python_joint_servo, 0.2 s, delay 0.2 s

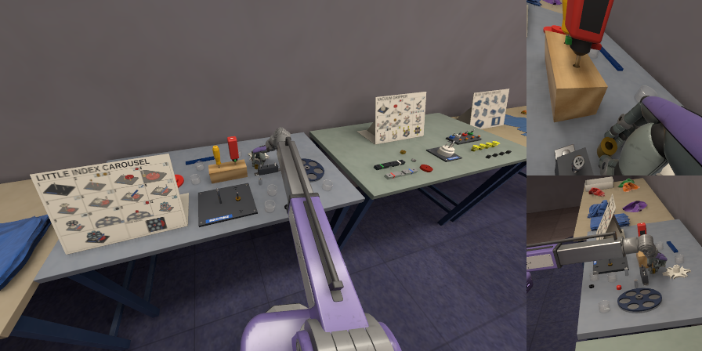R joints -1 94 281 38 -81 -49, 823 142 18, -21 16 -97, 59 81 0, 18, tips 15 28 122, 23 63 123, 6 60 123, -8 31 76, -18 32 69. Torso joints 507. Base. Camera 40 165 644, 74 -6 -67, -8 -100 0
arm.servo_j([-0.015, 1.638, 0.281, 0.662, -1.422, -0.863])
arm.gripper.move(0.018)
arm.move_thumb(0.015, 0.028, 0.122)
arm.move_index(0.023, 0.063, 0.123)
arm.move_middle(0.006, 0.060, 0.123)
arm.move_ring(-0.008, 0.031, 0.076)
arm.move_little(-0.018, 0.032, 0.069)
torso.move(0.507)
base.move(0.000, 0.000, 0.000)

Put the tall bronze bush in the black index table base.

arm.servo_j([-0.018, 1.682, 0.278, 0.658, -1.454, -0.834])
arm.gripper.move(0.001)
arm.move_thumb(0.016, 0.037, 0.119)
arm.move_index(0.023, 0.058, 0.122)
arm.move_middle(0.006, 0.055, 0.121)
arm.move_ring(-0.008, 0.030, 0.071)
arm.move_little(-0.017, 0.030, 0.063)
